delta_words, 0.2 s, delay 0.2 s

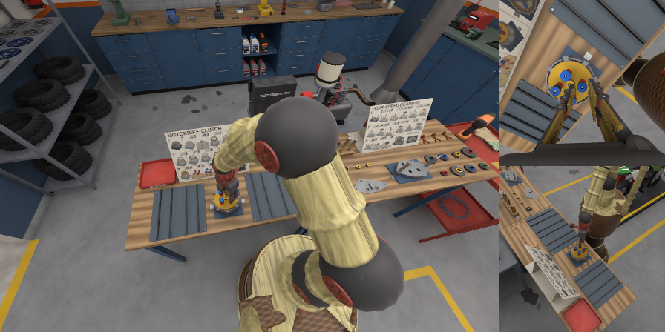R -90 797 363, -1 100 0, 76 1 -65, 27. Base. Camera 925, 0 83 56, 100 0 0

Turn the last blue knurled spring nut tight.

R down 7 ccw 39
